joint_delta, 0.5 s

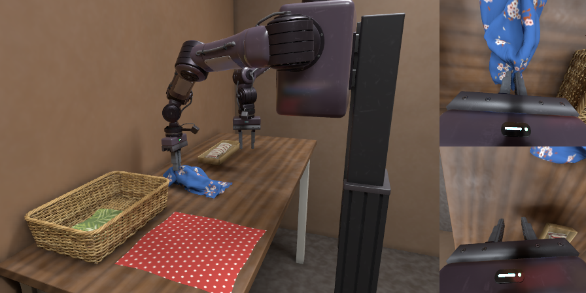R joints 97 68 -122 126 -67 -13 36, 336 -270 112, 0 0 -100, 95 32 0, 37. L joints 85 -17 -127 40 -67 24 -27, 539 -43 74, -6 6 -100, -1 100 6, 8. Torso joints 781. Base. Camera -73 930 489, 39 -88 -29, -92 -40 -3

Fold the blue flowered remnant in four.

R481443510494506492581500 L497510517498495480507523 T501 B500500500
